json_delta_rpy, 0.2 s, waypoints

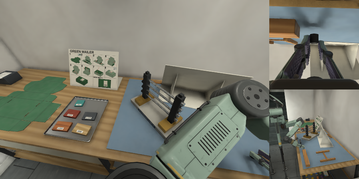R 396 -514 66, 83 -11 -55, 12 99 -2, 19. Base. Camera 240 2 561, 75 3 -66, 3 -100 0

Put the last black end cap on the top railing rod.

{"arm": {"position": {"x": 59.9, "y": 64.4, "z": 71.6}, "rotation": {"roll": -12.2, "pitch": 20.4, "yaw": -0.4}, "grip": 0.00}, "base": {"forward": -0.2, "left": 0.1, "turn_left": 0.0}}
